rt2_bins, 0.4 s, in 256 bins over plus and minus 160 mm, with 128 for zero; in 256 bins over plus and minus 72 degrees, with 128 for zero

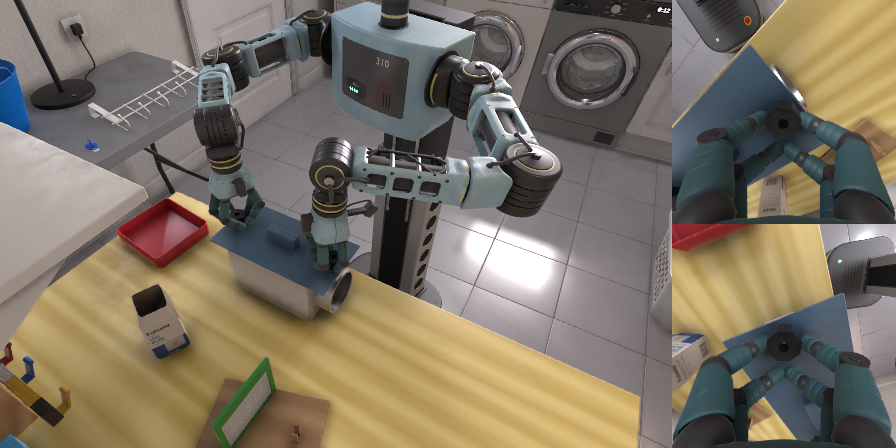R 531 8 151, 1 8 -100, -99 14 0, 27, tips 19 -21 131, 19 22 131, -19 7 127, -19 -7 127. L 485 216 151, 7 -4 -100, 44 90 0, 27, tips 18 21 131, 19 -22 131, -19 -7 126, -19 7 126. Base. Camera 840 606 756, -51 -51 -69, -71 71 -1

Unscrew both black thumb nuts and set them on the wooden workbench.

0 118 121 128 128 128 215 226 128 124 129 128 134 130 128 133 129 128 123 129 125 139 128 129 127 214 227 129 131 130 128 123 130 128 123 130 128 133 130 128 128 128
